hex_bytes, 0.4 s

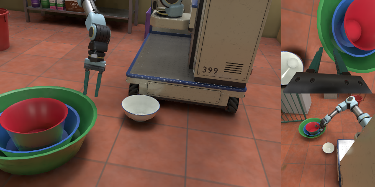R -174 541 942, -13 94 -31, -99 -10 9, 36. Camera 724, 3 49 87, 100 -6 0

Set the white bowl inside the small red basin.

43356A6FE9BF806ADB844
